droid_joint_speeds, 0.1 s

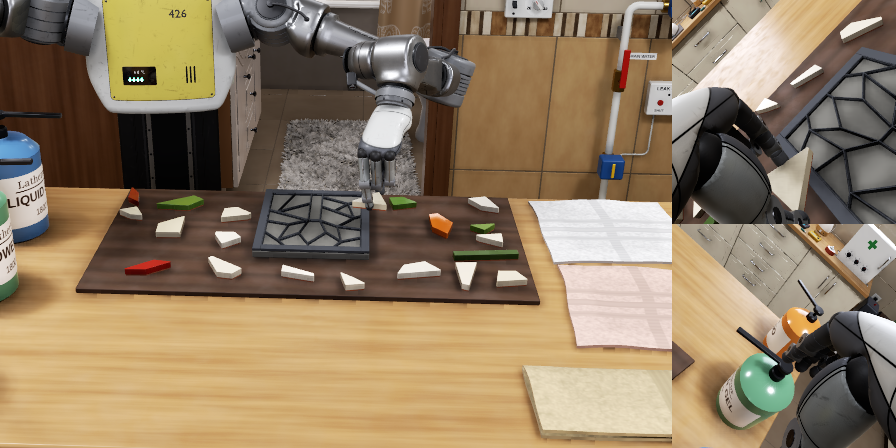R joints 90 70 -45 94 -100 96 -137, 614 -238 322, 0 0 -100, 100 0 0, 104, tips 9 -10 133, 25 112 135, 7 113 135, -11 113 131. L joints 39 67 -22 114 70 -76 20, 646 359 81, 0 1 -100, -91 41 1, 27, tips 13 -19 134, 16 -79 135, 7 -47 71, -11 -45 62. Torso joints 617. Base. Camera 2103 89 733, -89 13 -43, 13 99 1

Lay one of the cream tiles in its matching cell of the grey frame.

[0.00, 0.00, 0.00, 0.00, 0.00, 0.00, 0.00, 0.00, 0.000, 0.000, 0.000, 0.000, 0.000, 0.000, 0.000, 0.000, 0.000, 0.000, 0.000, 0.000, 0.25, -0.09, 0.03, -0.34, 1.12, -0.19, -1.81, 0.88, 0.000, 0.000, 0.000, 0.000, 0.000, 0.000, 0.000, -0.010, 0.000, 0.000, -0.008, -0.010, 0.000, 0.000, 0.000, 0.00]
